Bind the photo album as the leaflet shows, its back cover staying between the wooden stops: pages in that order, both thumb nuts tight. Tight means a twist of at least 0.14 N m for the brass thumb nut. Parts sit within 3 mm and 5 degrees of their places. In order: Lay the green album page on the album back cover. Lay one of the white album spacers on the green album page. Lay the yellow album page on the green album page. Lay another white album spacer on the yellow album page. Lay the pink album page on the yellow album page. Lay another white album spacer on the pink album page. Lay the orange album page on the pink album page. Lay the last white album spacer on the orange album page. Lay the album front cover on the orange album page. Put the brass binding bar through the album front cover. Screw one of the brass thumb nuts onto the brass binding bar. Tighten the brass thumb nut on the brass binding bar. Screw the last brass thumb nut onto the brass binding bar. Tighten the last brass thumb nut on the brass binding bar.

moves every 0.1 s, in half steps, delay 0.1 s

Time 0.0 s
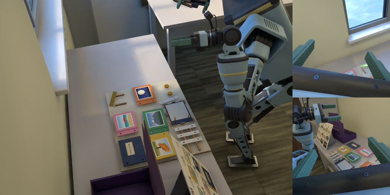C541 R539675593464508407407490535110e551693718 L511666513400508506509543590110e575734485

hold
R500494500e504482504 L500494500e510490493
R503478500e514448509 L503478500e526470484
R503460500e519418512 L504460499e533452480
R503454500501500501500e524408511 L503452500e529444484
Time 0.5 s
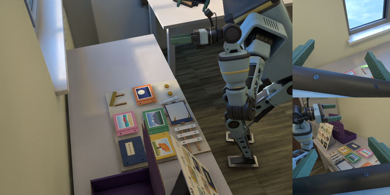C541 R539671593464507407407490535110e553683719 L512661513400507506508543590110e579728483

R500456500e524412511 L500456500500500500500e526448490
R497468500500500500500e521428508 L497470500e520462492
R496486501e517448506 L496488501e516478493
Re510476505
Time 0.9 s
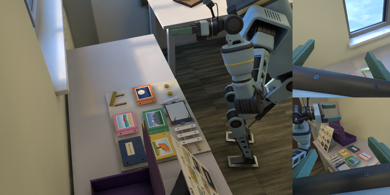C541 R539664593464507407407490535110e557668721 L511654513400508506508543590110e584720481

L500500500
hold
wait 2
B500502501
B501505502
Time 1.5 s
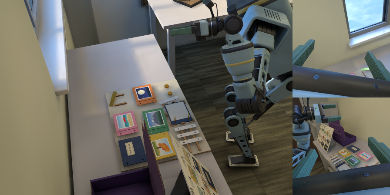C541 R539664593464507407407490535110e558667721 L511654513400507506508543590110e584720480

B502509504
B503512506
B503515507
B503517508
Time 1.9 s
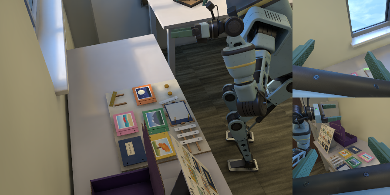C541 R537664587466507406406490533110e554667715 L511654507400507504507543590110e585720475

B504520509
B505523510
B505526511
B505528513
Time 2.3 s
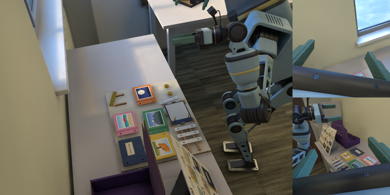C541 R535664575469507405405490531110e548667703 L511654494400507501504543590110e586720464

B506529514
R502500499 B507531515
B507534515
B507536516
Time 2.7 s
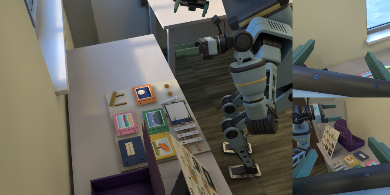C541 R533664558473507404404490527110e540667686 L512654476400507497500543590110e588720449

B507537517
B507538518
B507539518
B508539518
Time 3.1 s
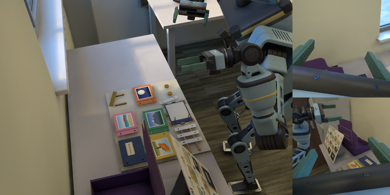C541 R531664536478507403403490521110e531667665 L515654453401507491496543590110e592720431

B508539518
B508540518
B508540518
B508540519
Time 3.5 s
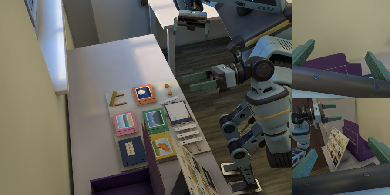C541 R530664514483507402402490516110e523667643 L519654430401507486491543590110e596720412

B507540518
B507539517
B507537517
B507536517
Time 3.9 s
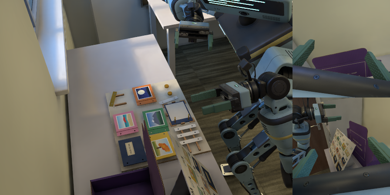C541 R530664492488508401401490511110e517667620 L524654408402507481486543589110e602720394

B507535516
B507533515
B506531515
B506529514
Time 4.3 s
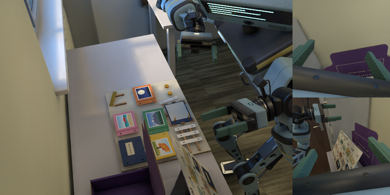C541 R532664473493508401401490506110e512667601 L529654389403507476482543588110e608720379

B505527512
B505525511
B504522510
B504519509
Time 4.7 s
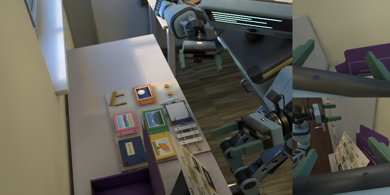C541 R533664459496508400401490503110e509667586 L533654375404507473479543588110e613720368

B504516508
B503514506
B502511505
B501508503
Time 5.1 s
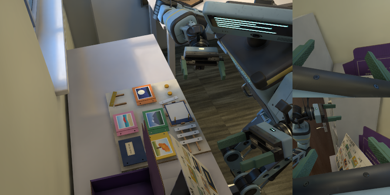C541 R534664451498508400401490501110e508667578 L536654367405507471477543587110e615720361

B501504502
hold
hold
hold
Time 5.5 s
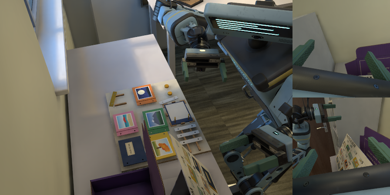C541 R534664450499507400401490501110e508667577 L536654366405507471477543587110e616720360

hold
hold
hold
hold
E497500
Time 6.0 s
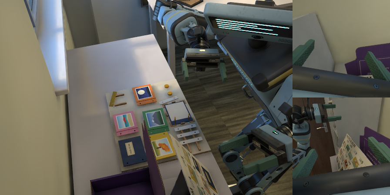C541 R534664450499507400401490501110e508667577 L536654366405507471477543587110e616720360

E480500
E451500
E417500
E387500
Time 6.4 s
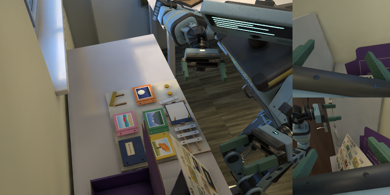C541 R534664450499507400401490501110e508667577 L536654366405507471477543587110e616720360

E365500
E353500
E354500
E369500
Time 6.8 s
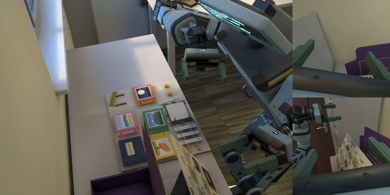C541 R534664450499507400401490501110e508667577 L536654366405507471477543587110e616720360

E394500
E429500
hold
hold
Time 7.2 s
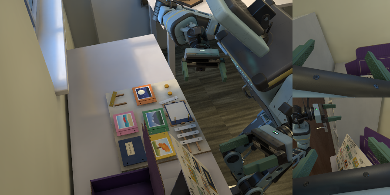C541 R534664450499507400401490501110e508667577 L536654366405507471477543587110e616720360

hold
hold
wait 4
R500496500498498500500
R498490500494498500500
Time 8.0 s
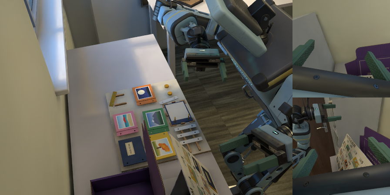C541 R534664450499507400401490500110e508667577 L536654366405507471477543587110e616720360

R496484502490496498500e498510506
R494480504488494498500e498514508
R494474506484492498500e496522510
R494472510482490498500e496528510
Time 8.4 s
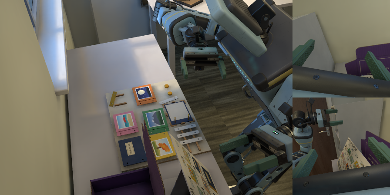C541 R533660451503500400400491497110e507671578 L536654366405507471477543587110e616720360

R492472514480488500500e496532514
R490474516480486502500e494540518
R488478520480484504500e496546514
R486488524482484504500e498544520
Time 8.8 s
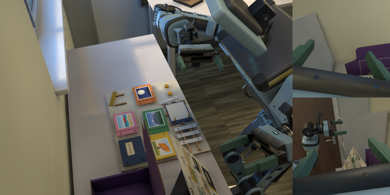C541 R532654454512485402401490489110e506678581 L536654366405507471477543587110e616720360

R485496530484482506500
R485510532490482508500
R481526532496484510500e504552522
R479540532500486512500e506552522
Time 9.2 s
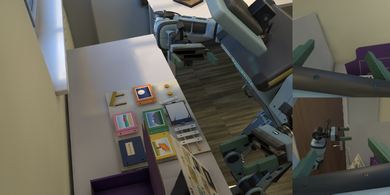C541 R529654460525477406404484478110e507688586 L536654366405507471477543587110e616720361

R473558532508488514500e508554522
R471572531514490514500e512550526
R465590531522492514500e514548526
R459604531528496515500e516546524
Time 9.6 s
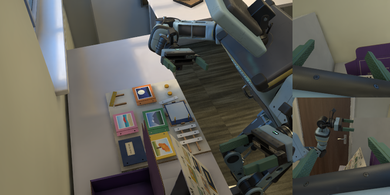C541 R523668467535486407408476469110e509699592 L536654366405507471477543587110e616720360

R453616533534500513500e518546526
R449620539538504511500e520540526
R445630543544506507500e520538526
R443630549546510505500e520534522
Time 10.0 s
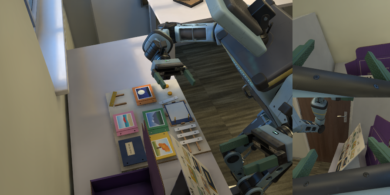C541 R513693475534513407410477463110e513709597 L536654366405507471477543587110e616720360

R441630555546514505500e522532522
R443624559546516503500e520528520
R447616563546516501500e518524518
R453606565544516499500e518522518
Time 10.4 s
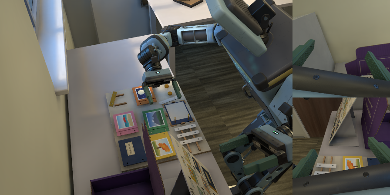C541 R500720487525545414407487467110e518715602 L536654366405507471477543587110e616720360

R459592563538518499500e518518516
R463582561534516499500e516514516
R469568555530514499500e512512512
R477552546526512498500e510510508
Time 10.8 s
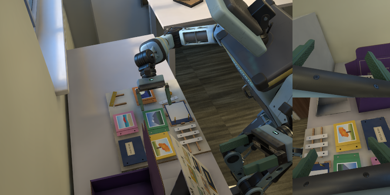C541 R492739500516566427403496476110e521719605 L536654366405507471477543587110e616720360

R483540538520510500500e508506508
R488526526512508500500e506504506
R496514512506504500500
hold
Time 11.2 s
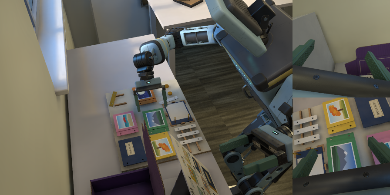C541 R488747507511575434402500482110e522720607 L536654366405507471477543587110e616720360

R500500500
hold
R500500500
R500502500
R502508498
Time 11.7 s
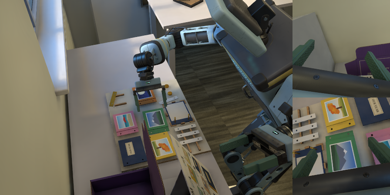C541 R488747507511575435402499482110e522720607 L536654366405507471477543587110e616720360

R504518494
R506530490
R508540486
R510548484
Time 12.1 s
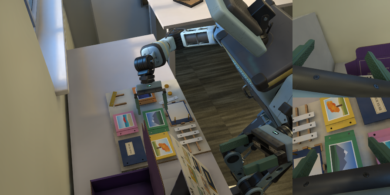C541 R489753505511575435402499482110e523723606 L536654366405507471477543587110e616720360

R510548486
R508544488
R506538490
R504532496
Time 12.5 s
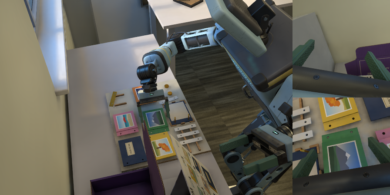C541 R491762502511575435402500482110e524727604 L536654366405507471477543587110e616720360

R500522500
R500512500
R500506500500498500493
R500504500
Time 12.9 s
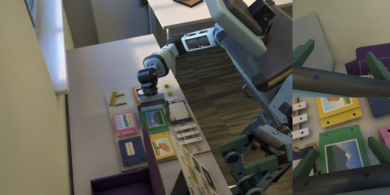C541 R491766502512575435402499482105e525729604 L536654366405507471477543587110e616720360

R500502500500500500493
hold
R500500500502500500493
hold
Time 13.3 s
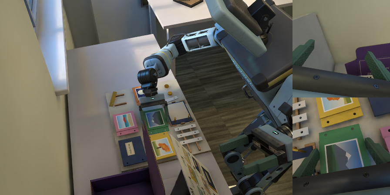C541 R491766502512575435402499482098e525729604 L536654366405507471477543587110e616720360

R500498500500500500493
R500494500
R500482500
R500462500
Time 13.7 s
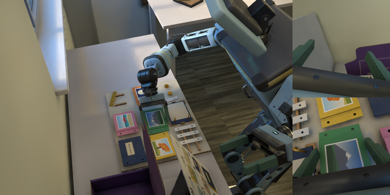C541 R491764502512575435402499482098e524728604 L536654366405507471477543587110e616720360

R504446502
R516444512498500500500
R534454525496498498500
R553474543494498498500
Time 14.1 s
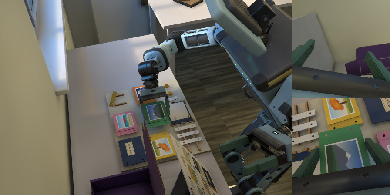C541 R495753505512574434402499482098e525724608 L536654366405507471477543587110e616720360

R571494555492498498500
R579506562490496498500
R575510559492496496500
R561508547494496496500
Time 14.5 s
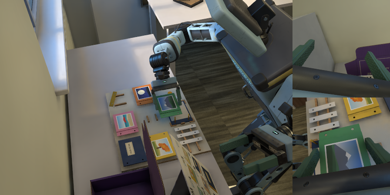C541 R511754517514570430402500480098e538720624 L536654366405507471477543587110e616720360

R545506533496498498500
R524504518
R510502508
hold
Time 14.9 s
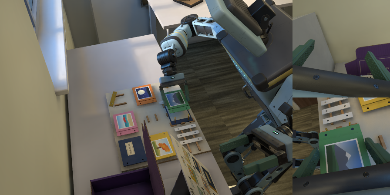C541 R517754522515569429402500479098e544716629 L536654366405507471477543587110e616720360

hold
R500502496500500500490
R502502490
R504504482e488506490
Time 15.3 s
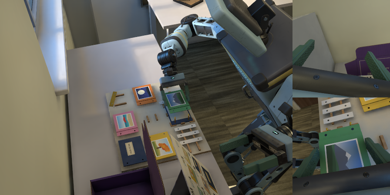C541 R517755521516569429402500479098e544717629 L536654366405507471477543587110e616720360

R504506474e484510486
R504508474498498500500
R504508478
R504510488500500500500
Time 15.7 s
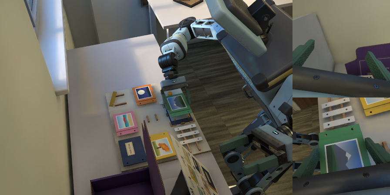C541 R518756516516568429402500478098e541720626 L536654366405507471477543587110e616720360

R502510494
R500508498
R500506500
hold
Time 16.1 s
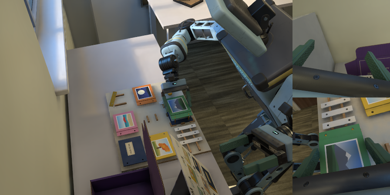C541 R519758515516568429402500478098e541721625 L536654366405507471477543587110e616720360

hold
hold
R500504502
R500510502
R500518500
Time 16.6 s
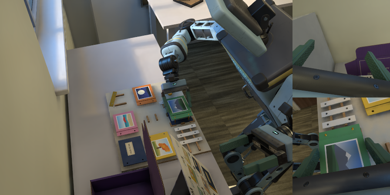C541 R519759516516568429402500478098e541721625 L536654366405507471477543587110e616720360

R500524500
R500526500
R500522500
R500516500
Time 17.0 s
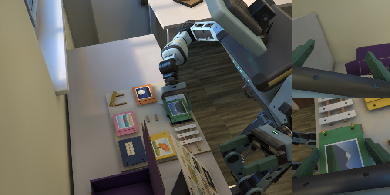C541 R519764516516568429402500478098e542723625 L536654366405507471477543587110e616720360

R500508500500500500510
R500502500500500500504
hold
hold
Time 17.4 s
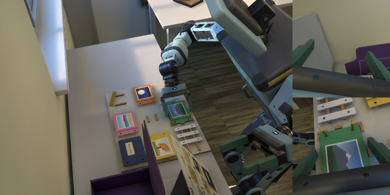C541 R519765516516568429402500478102e542723625 L536654366405507471477543587110e616720360

hold
R500494500
R500484500
R500466498
R502450492500500500506
